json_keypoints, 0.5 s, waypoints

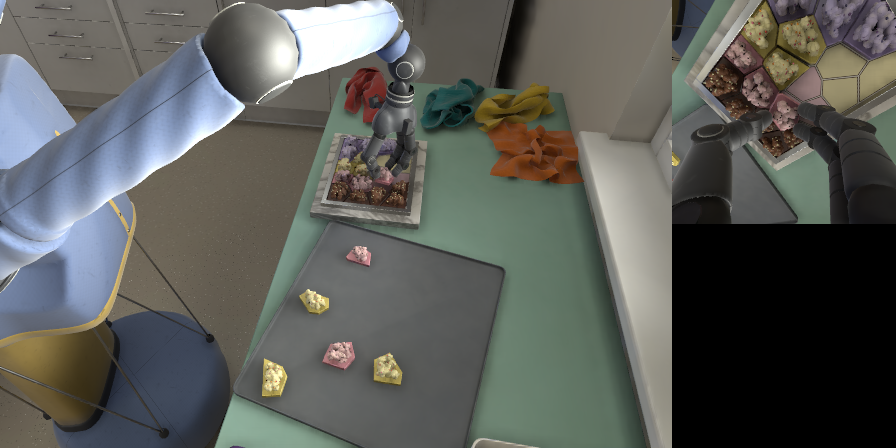R 803 120 78, -14 -7 -99, 86 48 -15, 30, tips 0 -27 177, 15 27 178, -15 24 178. Base. Camera 634 -766 835, 3 69 -73, 100 -8 -3
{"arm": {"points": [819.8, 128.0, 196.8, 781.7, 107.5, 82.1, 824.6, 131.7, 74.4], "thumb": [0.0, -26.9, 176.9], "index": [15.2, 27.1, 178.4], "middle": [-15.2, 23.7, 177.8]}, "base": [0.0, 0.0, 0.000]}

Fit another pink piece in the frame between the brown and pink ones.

{"arm": {"points": [822.5, 127.4, 191.3, 788.9, 109.6, 76.1, 819.2, 126.0, 70.1], "thumb": [0.0, -17.9, 174.1], "index": [15.2, 18.9, 175.7], "middle": [-15.2, 19.2, 176.4]}}
